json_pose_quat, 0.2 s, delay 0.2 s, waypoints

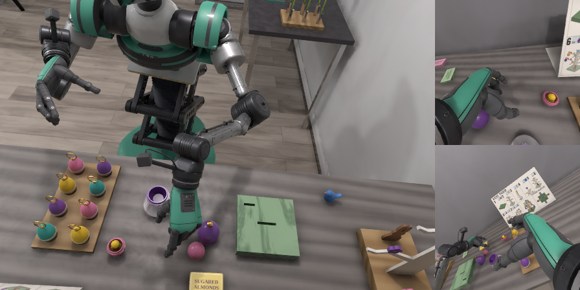R 537 -32 250, 36 87 -33, 93 -37 2, 96, tips 15 -12 123, 21 106 124, 4 106 125, -13 107 122, -28 104 102. L 740 247 91, 21 -36 -91, -85 -53 1, 47, tips 15 -5 125, 15 -89 126, 6 -44 74, -10 -40 66, -21 -39 59. Camera 979 367 750, -63 -7 -77, -21 97 9
{"right": {"position": [0.537, -0.032, 0.250], "rotation": [0.318, -0.672, -0.460, -0.485], "gripper": 0.096, "thumb": [0.015, -0.012, 0.123], "index": [0.021, 0.106, 0.124], "middle": [0.004, 0.106, 0.125], "ring": [-0.013, 0.107, 0.122], "little": [-0.028, 0.104, 0.102]}, "left": {"position": [0.740, 0.247, 0.091], "rotation": [0.108, 0.854, -0.475, 0.183], "gripper": 0.047, "thumb": [0.015, -0.005, 0.125], "index": [0.015, -0.089, 0.126], "middle": [0.006, -0.044, 0.074], "ring": [-0.010, -0.040, 0.066], "little": [-0.021, -0.039, 0.059]}}

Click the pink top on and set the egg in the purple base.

{"left": {"position": [0.730, 0.293, 0.085], "rotation": [0.084, 0.875, -0.455, 0.146], "gripper": 0.048, "thumb": [0.015, -0.004, 0.125], "index": [0.015, -0.090, 0.126], "little": [-0.022, -0.040, 0.059]}}
